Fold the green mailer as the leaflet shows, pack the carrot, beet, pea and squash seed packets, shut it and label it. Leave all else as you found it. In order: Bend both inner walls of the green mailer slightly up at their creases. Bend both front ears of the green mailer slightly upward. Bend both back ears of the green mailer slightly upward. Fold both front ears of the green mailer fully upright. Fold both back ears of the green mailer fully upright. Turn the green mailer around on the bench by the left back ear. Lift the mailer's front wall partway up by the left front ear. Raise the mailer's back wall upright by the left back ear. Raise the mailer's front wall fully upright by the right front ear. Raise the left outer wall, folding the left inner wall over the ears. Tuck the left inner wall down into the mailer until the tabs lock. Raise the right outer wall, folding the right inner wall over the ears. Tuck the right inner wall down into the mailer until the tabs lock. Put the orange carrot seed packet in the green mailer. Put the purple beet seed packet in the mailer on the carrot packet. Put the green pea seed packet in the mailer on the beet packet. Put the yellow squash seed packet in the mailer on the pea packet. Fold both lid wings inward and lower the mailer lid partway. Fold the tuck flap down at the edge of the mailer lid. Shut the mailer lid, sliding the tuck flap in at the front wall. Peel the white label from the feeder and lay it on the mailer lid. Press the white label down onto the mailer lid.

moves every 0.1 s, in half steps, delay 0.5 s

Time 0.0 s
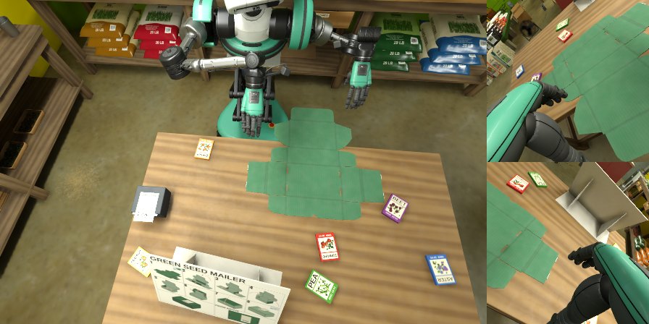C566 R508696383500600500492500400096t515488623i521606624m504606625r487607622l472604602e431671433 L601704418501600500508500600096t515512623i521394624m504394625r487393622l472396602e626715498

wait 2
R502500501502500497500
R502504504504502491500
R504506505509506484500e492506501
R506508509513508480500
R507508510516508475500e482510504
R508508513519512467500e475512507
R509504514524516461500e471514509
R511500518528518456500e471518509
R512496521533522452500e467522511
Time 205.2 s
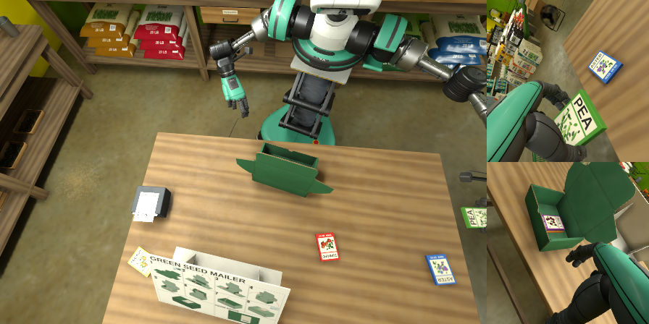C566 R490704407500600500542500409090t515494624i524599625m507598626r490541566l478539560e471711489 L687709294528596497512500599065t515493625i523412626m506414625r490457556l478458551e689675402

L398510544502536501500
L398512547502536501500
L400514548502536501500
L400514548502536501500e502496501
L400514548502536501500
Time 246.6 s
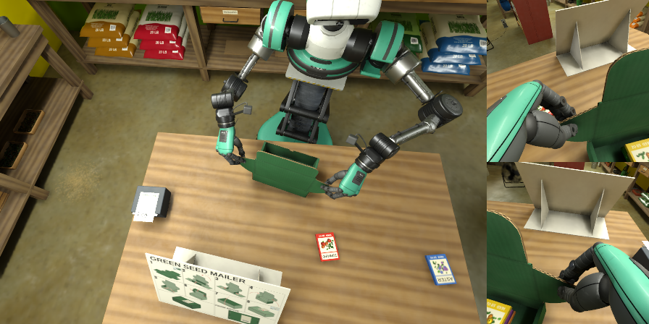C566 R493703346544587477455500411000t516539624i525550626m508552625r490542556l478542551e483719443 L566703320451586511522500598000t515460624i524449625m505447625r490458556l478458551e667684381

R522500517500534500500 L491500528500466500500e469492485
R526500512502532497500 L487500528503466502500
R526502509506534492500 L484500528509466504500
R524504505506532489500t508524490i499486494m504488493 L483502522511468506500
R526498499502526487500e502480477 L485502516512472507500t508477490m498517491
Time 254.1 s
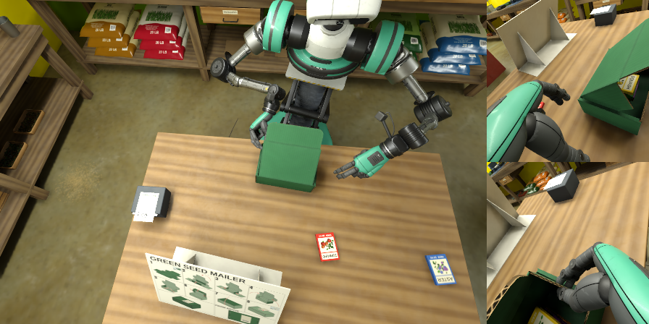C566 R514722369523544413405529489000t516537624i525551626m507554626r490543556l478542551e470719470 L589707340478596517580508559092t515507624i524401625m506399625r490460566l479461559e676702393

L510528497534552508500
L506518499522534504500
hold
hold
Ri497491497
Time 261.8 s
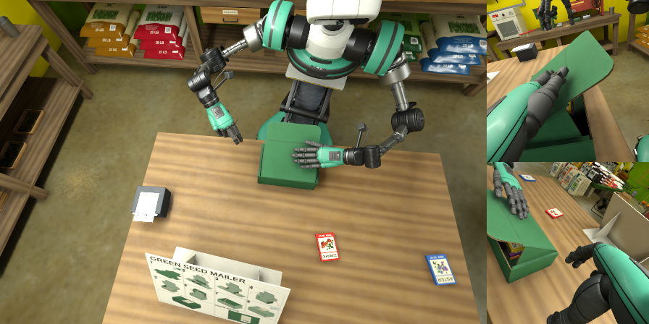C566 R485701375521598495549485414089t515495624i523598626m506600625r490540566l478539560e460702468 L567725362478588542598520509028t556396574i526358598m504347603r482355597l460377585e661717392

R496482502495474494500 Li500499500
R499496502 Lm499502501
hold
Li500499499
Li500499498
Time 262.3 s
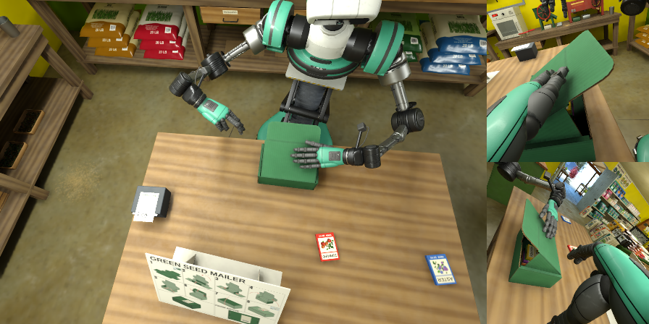C566 R481693376529595485584467456096t515488623i523605624m506606625r490540566l478539560e463701458 L567725362478588543598520509029t556396574i527357597m505347602r482355597l460377585e661717392

Ri500498501
Rt507503501i500501500m500501500 Lm500501502
Rt535524502i501512495m500509499r500499508l500500502 Li500499499
Rt557555489i502528484m499526493r498512538l499501517 Li500499499
Rt553581469i503533477m499534486r493557553l492527542 Lm500502502
Rt516590453i502522482m498531483r492600525l482570533 Li500498497
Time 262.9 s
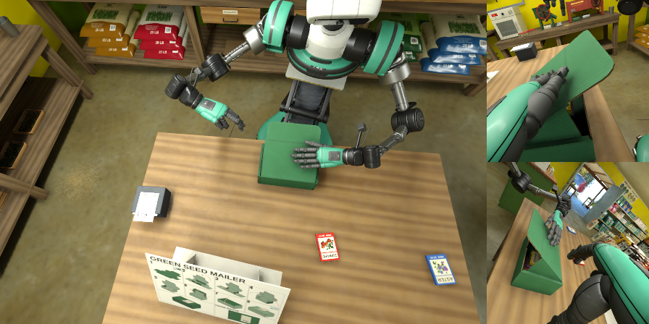C566 R481691376531594486586466462096t515488623i523605624m506606625r490540566l478539560e463700455 L567725362479588543598519509029t556396574i527356596m504347601r482355597l460377585e661717392

Rt488567461i501511490m499519487r495589499l483579510
Ri500504495m499512489r499550481l486555488 Lm500502503
Rt487512494i500504495m500507493r500514489l497521487
Rt491505498r499507492l500507494 Li500498498
R516508509487492500500l500505496 L500492497507500498500m500502502
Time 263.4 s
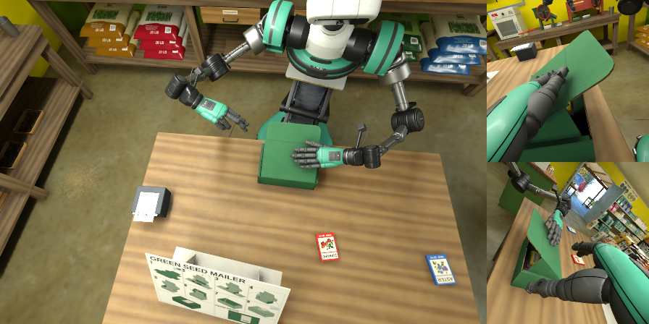C566 R481691376531594486586466462070t578550606i526634607m505636616r486568616l477548591e463700455 L567725362479588543598519509029t556396574i527356597m504347602r482355597l460377585e661717392

R538522523467482501500l500504496 L498478493521502495500m500501501
R558532533452472501500 L495466486532502494500
R571536535444466501500l500502498 L497458480540500493500i500501501
R586526522445464504500l499502498e523556537 L496456475540500493500
R600510502448466509500 L494458471539500491500m500500499
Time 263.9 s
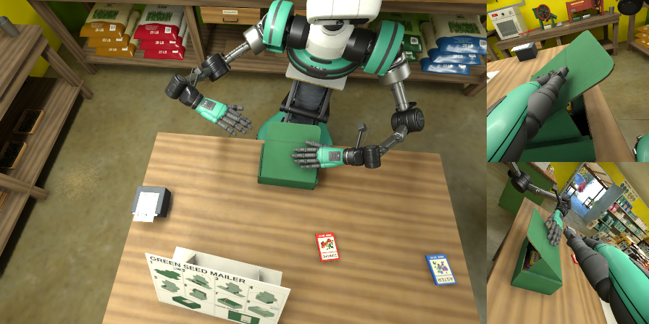C566 R481691376531594486586466462030t559602576i526640601m504653602r483641601l460619589e463700455 L567725362478588543598520509029t556396574i527356597m504347603r482355597l460377585e661717392

R606492481459470512500l499501498 L495460464536500492500i500501501m500499499
R602478466469476515500 L493460455534500495500
R591470461475482514500l500499500 L487480458528492493500
R578472466482486511500 L477510468521480488500
R553480479487490508500 L469536472516468485500
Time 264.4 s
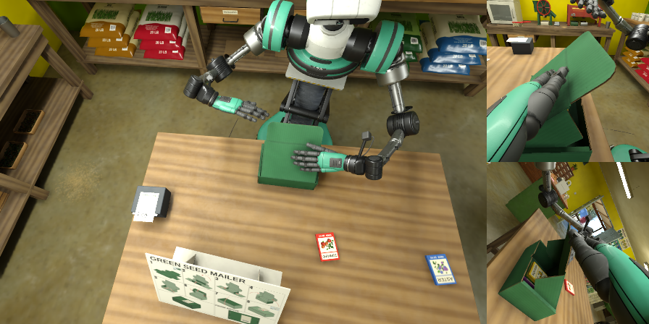C566 R497698382536583457592460500028t555604574i526640601m504653602r482644597l460623586e467714466 L567716359483573566598512513029t556396574i527356596m504348603r482355597l460377585e652714386

R523490492 L462546467518460483500
L462548467518460483500
L464542471515464484500
L476528482510474487500
L490512493
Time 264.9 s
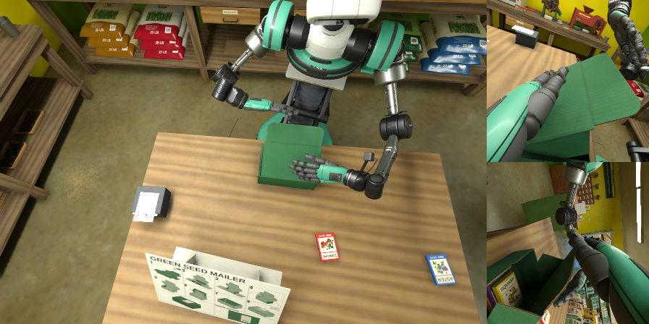C566 R522693374537573443593475528028t555604574i526640601m504653602r482644597l460623585e473715453 L563709350482553583598500521029t556396574i527357597m504347602r482355597l460377585e641708380

hold
hold
hold
hold
hold
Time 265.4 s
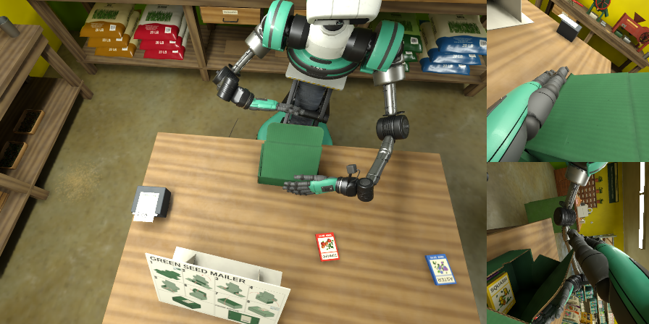C566 R525692372537572441592477531028t555604574i526640601m504653602r482644597l460622585e474715451 L554719342463545581585482549029t556396574i527357597m504347602r482355597l460377585e640711381

L499498502
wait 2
R504500498500498503500 L500500503501500498500
R520504490500488510500 L497508508508502489500
R539508481501478518500 L492518514514504478500
R553512472503472527500 L489520519513504475500
R558516468501470528500 L493516520511502478500
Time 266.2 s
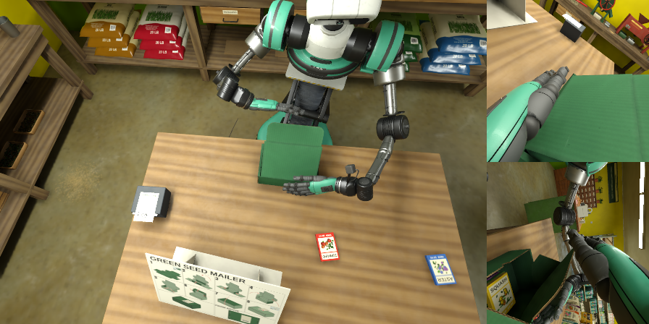C566 R525692373537572441592477531028t555604574i526641601m504653602r482644597l460622585e474715451 L553720342462545581585481550029t556396574i527357597m504347602r482355597l460377585e641711381

R546518472502476521500 L496510519507502488500
R524518478502486511500 L499506519503502492500
R505516484 L498502516501502496500
R498516486 L499500514501500496500
R498516489496500499500 L500500510
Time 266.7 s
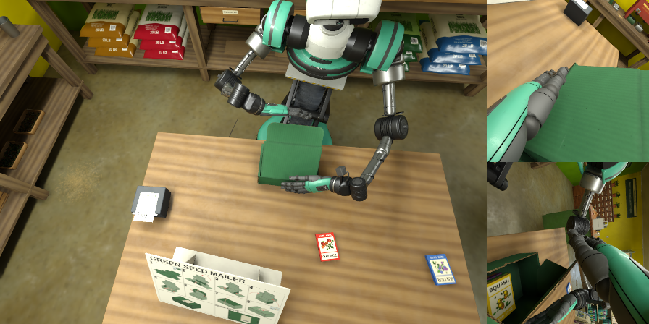C566 R534694368535578448588491546028t555604574i526641601m504653602r482644597l460622585e477710442 L552723345470543585582465546029t556396574i527357597m504347602r482355597l460377585e638710380

R498518489492500501500
R497520490492502501500t501500500 L500500500
R499528492492502501500r500501500 Lm500500499
R500534497486500502500t499500500r500500501 Lm501501501r500500501
R500540500480500503500t499500501 Li500503504
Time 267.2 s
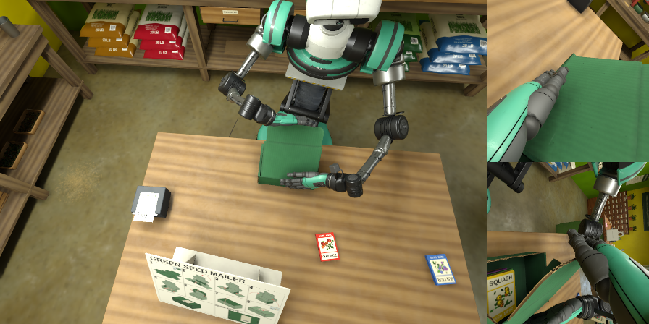C566 R538699363534581452584497554028t555604574i526641601m504653602r482644597l460622585e482707434 L552724349474542587580458544029t556396574i527356597m504347602r482355597l460377585e638710380

R500544500476500502500 Li500504505
R500546497474500501500t500499502 Lm502504505
R501552496472504497500t498499503 L498502509503506500500i499506507m502505506r501503503l501501501
R500554497470506490500t499499503r501500500 Li499506508
R502554501468508483500t498499502 Li498507508m503506506
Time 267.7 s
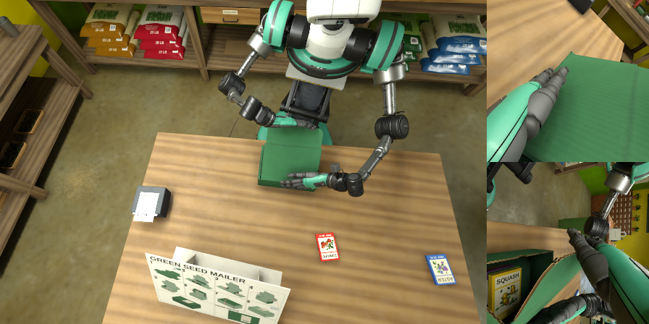C566 R538705363531576443585505553027t555605573i526641601m504653602r482645597l460622585e481712438 L552724349472543586579459546033t556396574i528353592m503343598r482353596l460377584e639710381

R500556503468512479500 Li498507507m502505505r501501501
R502562504482514474500t497501501 Li497506506m502504505
R503566502495514469500t498501501 Li497504504
R506562499503516465500t494502500 Li497504504r500499499
R507556498508516466500t496501500 Li497503503
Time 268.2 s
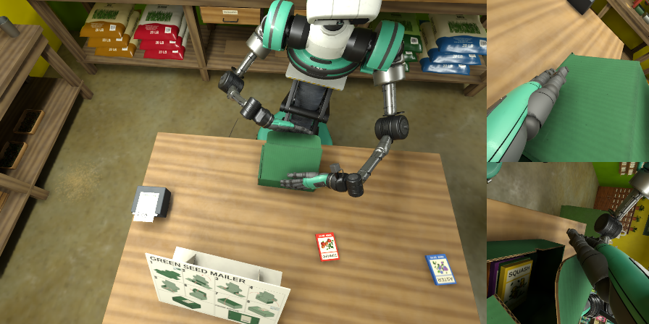C566 R538715363532560427587513548028t556604575i526641600m504653602r482645598l460622585e479720449 L552724349473543586579459545031t556396574i528355595m504346600r482355597l461378585e639711381

R506544495508516469500t501500500 Lm501502502
R505532494510514473500t504499499 Li496503503
R502518504523508482500t504499499i500502496 Li496502502m501502501
R498506513534504491500t504499499l501499501 Lm501501501
R496502515540502493500i500503496l500499501 Li496502502
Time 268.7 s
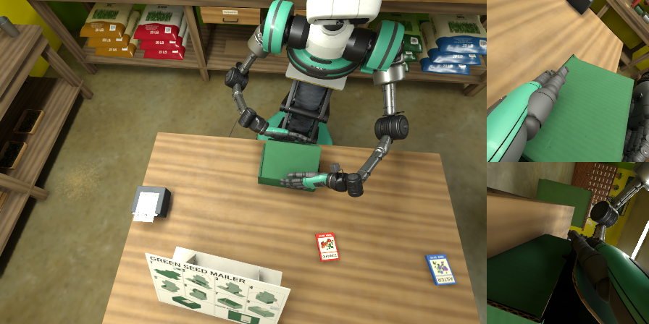C566 R539730363534546418593493535027t552605576i527641600m504653602r483645598l460622585e485733468 L552724349473543586580459545028t556396574i528359599m505348603r483355598l461378585e639711381

R499504512542502494500t501500499i500503495r499499501l500499502 Li496502502m501502502
R498506509541502495500t501500499i501503495l499499502 L500502503i496502502m501502502
R497506508536502495500i501503496
R496506502524500498500i501502497r499497503l499497505
Rt499500500i500502497 Lr499501501l499500500
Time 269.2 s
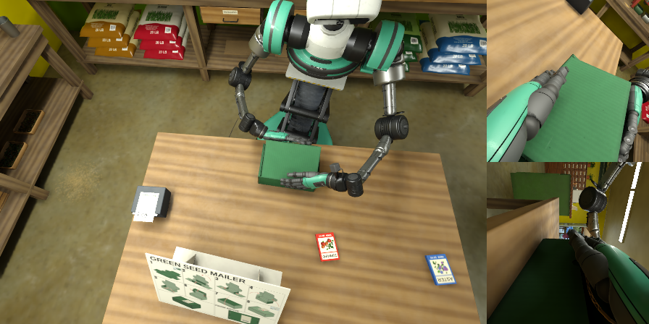C566 R540736365537555425593470523029t555604575i526642599m504653602r483646596l461624583e488737472 L552724349473543586580459545028t556396574i527358598m505347602r483355597l461378585e639710381

R496506495r499496504l498494507 Lm501503504
R496506495506502499500t499500501i500502497l498492509 Li497503504m502504505
Rl498492509
Rr498497504
R496506495l497492509
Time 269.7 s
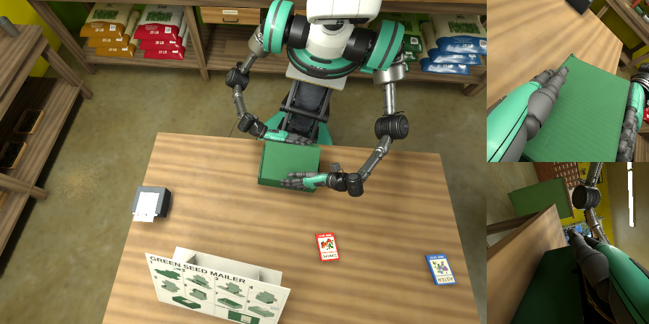C566 R540737369539571442591462515029t557604574i527642599m504653602r483647595l461627580e485734468 L552724349473543586580460545030t556396574i527357596m504346600r483354597l460377585e639710381

R498498506t499501500r498496505 L503500500502502501500m502505506r500501502l500501501
R500490520l497491509 L505498496499502504500
R501484528l498493507 L508494493497500508500
R503480532l500494505 L506492492496500509500m501503503r501500500
R505474534500500503500t501500500r501502498l501500500 L507490490496498509500i501499498m501503503r500500499l500499500
R506468532497496508500r501503497l502505496 L507490490496498509500i503497497m500503502e510498500
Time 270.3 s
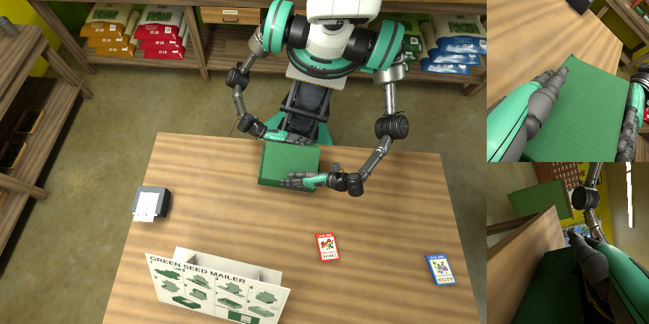C566 R541737369540570441591461516029t556604575i527641600m504653602r482645597l461625582e485734468 L552724349473543586580460545030t556396574i526356597m504345601r482355597l460377585e639710381

R503456522489486514500l501506494 L508490489494498511500m499498497r500501500e510498500
R500442510482478524500t501500500 L506492489494498511500i502498498m499496495r500501500l500500499e507500500
R498434503476472529500t501500500r501500499 L506492489496498509500r500497496l500499498
R497432500473472533500l501499501 L506494489496498509500l500500499
R496434499475472531500t501500500l500503497 L507492490496498509500l501500500
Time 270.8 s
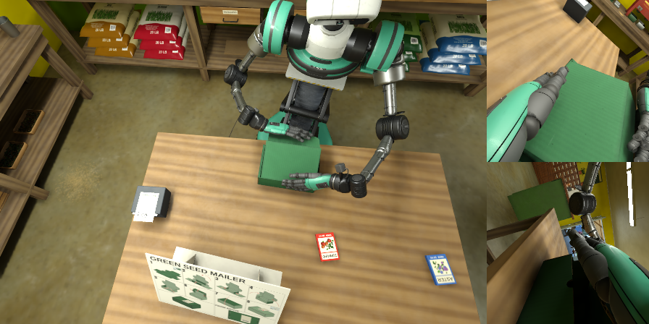C566 R541732377538572442592463515028t556604574i526641600m504653602r481643600l459617591e482732474 L553722347469544584582468547026t556396574i524359599m506350606r483357600l460377585e641711381

R497442498479476529500t499500500 L507492490496498509500
R498466499487486518500 Ll500500501
R500488500t497501500l500500499
R499500502500498500500t499501500l500500499
Rl500499500
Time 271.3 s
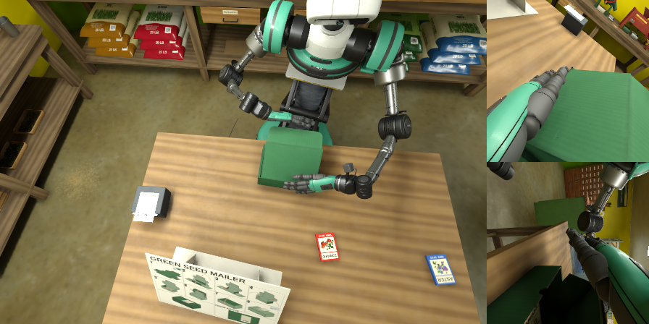C566 R541718379535569437592487536029t557604574i526641600m504653602r482644598l460620589e477726465 L554720344464545582584477550029t556396574i527356597m505347602r483359602l460376584e642711382

Rt502499500l499502497
hold
Rt499500500
R503500500l500503496
hold
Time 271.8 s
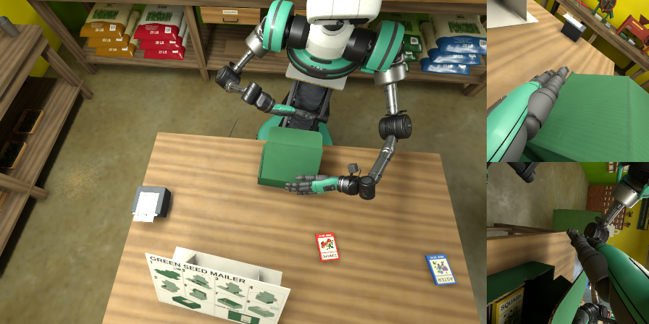C566 R540710378533567434588504548028t556604574i526641600m504653602r483645597l461620589e475721458 L555720343461545581584481551029t556396574i527356597m505347602r483358602l460377585e643712382

hold
hold
R498496479491498508500 L489512502508506486500
R498494459484496518500 L476524505516512472500
R496498455486496515500 L477524511516510472500
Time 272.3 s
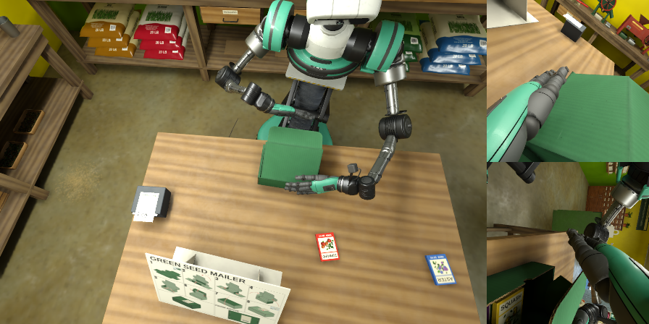C566 R540710378533567434588504548029t556604574i526641600m504653602r483645597l460620589e475721457 L555720343461545581584481551029t556396574i527356597m505347602r483358602l460377585e643712382

R496506465491498508500 L486516515510506480500
R497508473 L496508519504504488500
R498510479 L499502522500502493500
R495510479497500500500
R495512476
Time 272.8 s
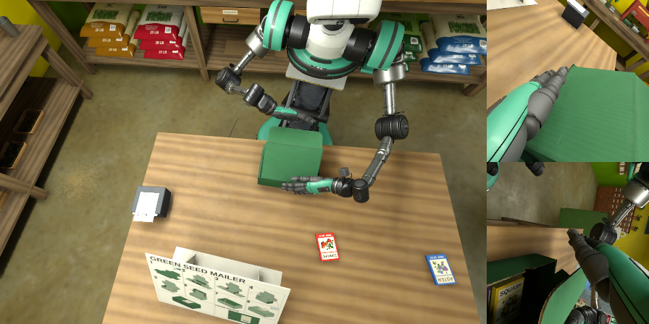C566 R540709373529565430586514549028t555604574i526641600m504653602r483645597l461621588e476719454 L552723343471543586583467544029t556396574i527356597m505347602r483358602l460377585e638709380

R497512478497500500500t499501500 Lr500497496
R496514482497502500500 L500500503r499497495
R497522490491504496500 L500500503i500501501r499497495
R499532494484506488500t499500500r500499501 Lr499497495
R501540498479508482500t501499500r500500501 L500500500503502500500r500497495
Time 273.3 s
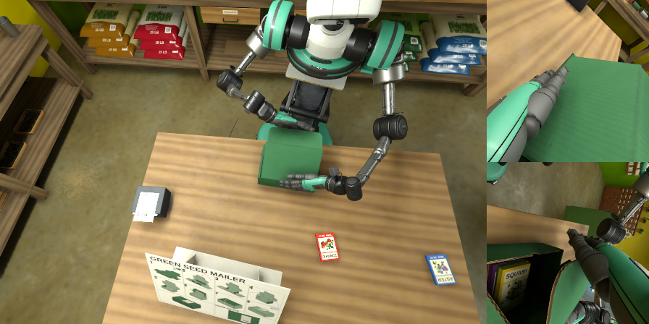C566 R539712366528563428586518549028t555604574i526641600m504653602r483645597l461621588e478719450 L552724347476542587581459542029t556396574i527356596m505347602r483358601l460377585e636708379

R501544498478510479500 Lr500497494
R501552498490512473500 Lr500500499
R501556498504514468500t500500501 Li499502502r500501500
R505556496509514464500t500500501l500499501 Lr500501501
R508550496508514466500l499502497 Lr500498497
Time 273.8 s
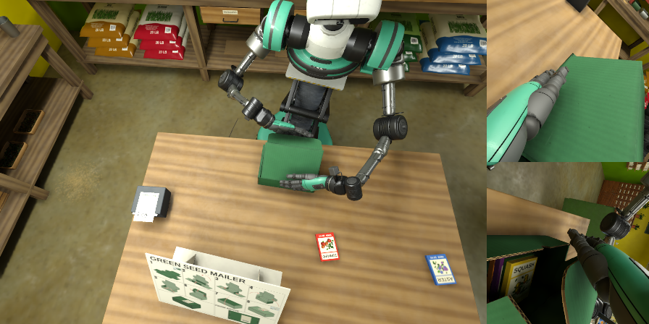C566 R539717362529555422588517544028t554605574i526641600m504653602r483644597l461621588e479722453 L552724347476542587581459542029t556396574i527356596m505347602r482357600l460377585e636708379

R504530498505510479500
Rt502500500i500502497 Lr500497496
L500500503r500497496
Ri500502497l499502496 Lr500497495
R500498500i500503496l499502496 Lr500497495
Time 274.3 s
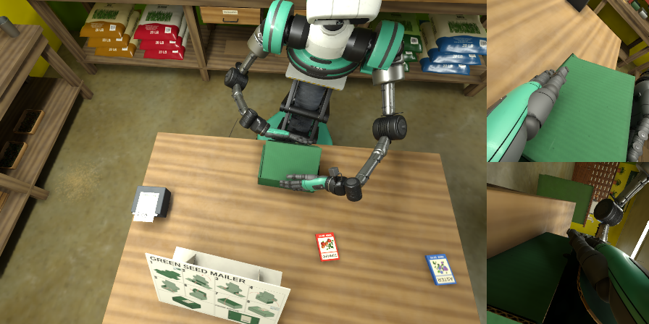C566 R539732361532545417594490531029t556604575i527641600m504653602r483645598l461620589e486734469 L552724347477542588581459541029t556396574i527357597m505347602r483358601l460377585e635708379

R503488510l499502496 Li499502502r500497495
R506476522i500503495l500499500 Lr500497494
R506470529t500500499i500503495 Li499502503
R507468530t499501499i500503494l500502497 Lr500497497
R505464534502496504500t499501499i500503494 Lr500499498
R504460538504492511500t499501500i500502497 Lr500498498
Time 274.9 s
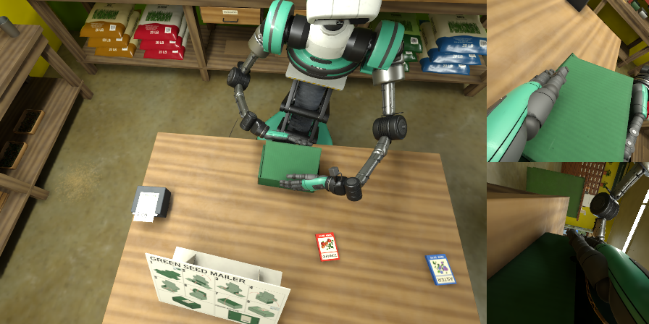C566 R540733362532545417595486529029t557603575i527642599m504653602r483645598l460621587e487735470 L552724347477542588581459541029t556396574i527356596m505347602r482356599l460377585e636708379

R501456543509486522500i500501498 Li499502502r500501500
R498458543513484527500
R499474529510488520500t499500501 Lr500501501
Rt500499501
hold
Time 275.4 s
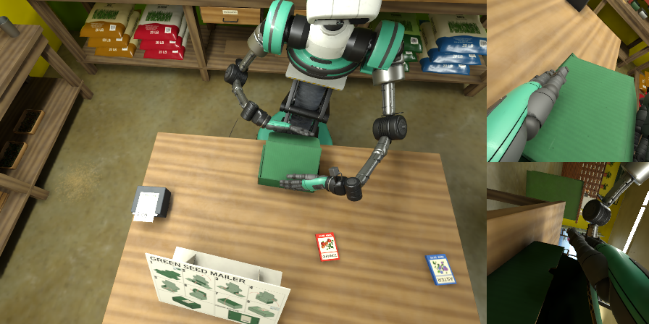C566 R541723371532548418594490531029t556604574i527643598m504653602r483645598l461620588e482732474 L552724347477542588581459541029t556396574i527357597m505347602r483354597l460377585e636708379

Ri500502497
R498498499
R495502486496500502500t500501500 Li498501501
R493506475492500501500
R493508470492500501500
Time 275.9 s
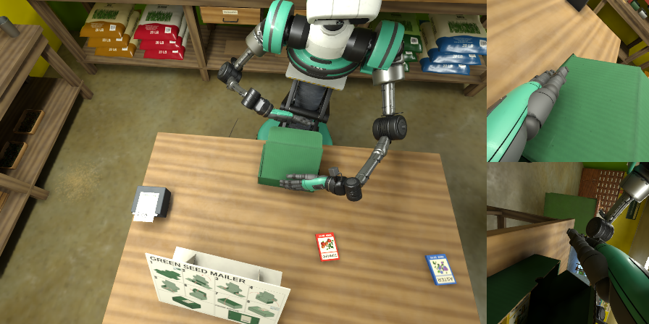C566 R541718377532557424592500539029t555604575i526641600m504653602r483645598l461621588e476727470 L552724347477542588581459541029t556396574i527357597m505347602r483355597l460377585e635708379

R494510471490500503500t500500499 Li499500501
R497518478488500503500
R498524483486500502500
R498528486486502499500
R496528485486502499500t500500501l500502497 Li499501501
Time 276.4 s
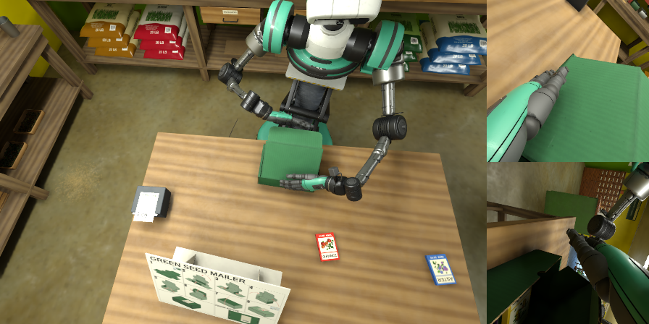C566 R540719373532554422592502539028t556604575i526641600m504653602r483645598l461621588e477727469 L552724347477542588581459541029t556396574i526357597m505347602r483355597l460377585e635708379

R498528483486504495500l500502497
R500526483489504492500l500502497
R503528482492506487500l500501497 Li500500499
R503526482495506484500l500501497
R502526484500506483500l500501497
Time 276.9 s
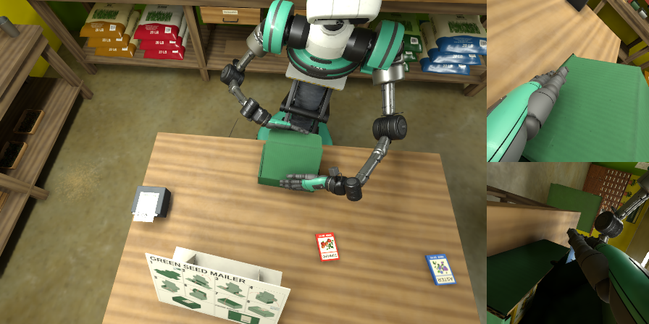C566 R539724368531545416592507538028t556604574i526641600m504653602r483645598l460621587e479729469 L552724347477542588581459541029t556396574i526356597m505347602r483355597l460377585e635708379

R504526485506508482500l500501497 Li500499498
R504524488510508480500l500500497 Li500499498
R504522491513508480500l500501497 Li500499497
R502514494 Li500499497
R501506496505502496500r499501499l500501497 Li500498496
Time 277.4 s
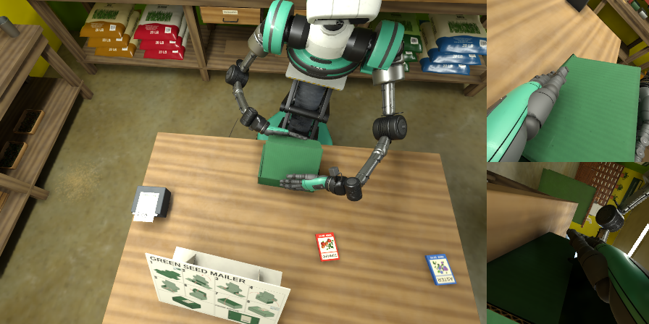C566 R539731363532535412594500534028t556604575i526641600m504653602r483645598l460623585e485734473 L552724347477542588581459541029t556396574i526357598m505347602r483355597l460377585e636708379

Rl500500499 Li500498496
Rr498501498l500499500 Li500497494
R500500500502500497500r498500499l500498503 Li500497494
R498504503516502492500l500498504 Li500496493
R494508508532504487500r498499500 Li501496492
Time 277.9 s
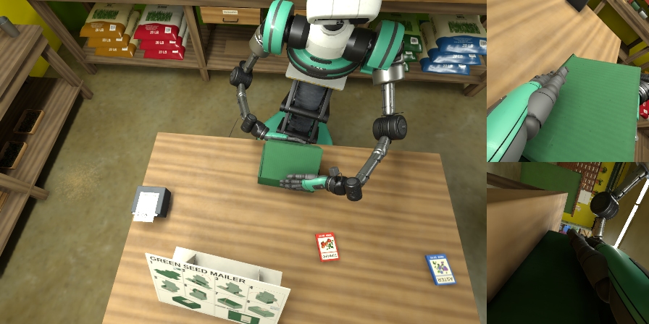C566 R540736361532537413595484528028t556604575i526641600m504653602r483645598l460625581e490738474 L552724347477542588581459541029t556396574i527357598m505347602r483355597l460377585e636708379

R496510512542504487500r498499501l500498504 Li500496492m499501502
R499512514547502490500l500498504 Li500497493m499501502
R501510516549500491500r498500500 Li500498496
R501506516546500492500r499499501 Li500501501m500503504l501502502
R500502510529502494500r500500501l500496506 Li500502503r500502502
